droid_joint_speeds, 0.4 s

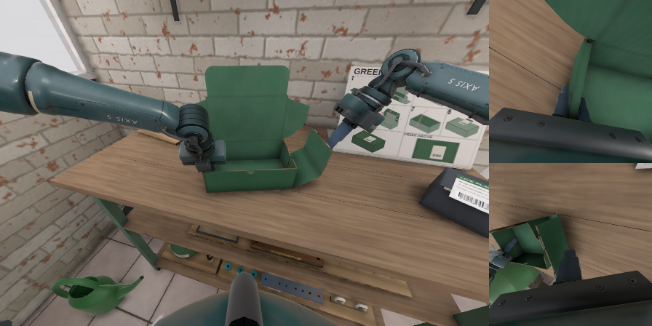R joints 106 51 -95 77 -56 88 -156, 519 -250 108, -3 47 -88, 6 -88 -47, 0. L joints 122 26 -124 108 -94 61 -96, 505 107 24, 42 3 -91, 6 -100 -1, 9. Torso joints 260. Base. Head 0 38. Camera 115 -1 351, 79 0 -62, 0 -100 0

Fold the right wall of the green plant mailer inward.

[-0.17, 0.02, 0.04, 0.08, 0.23, -0.26, -0.04, 0.80, 0.00, 0.00, 0.00, 0.00, 0.01, 0.00, 0.00, 0.93, -0.001, 0.000, 0.000, 0.000, 0.00, 0.00]
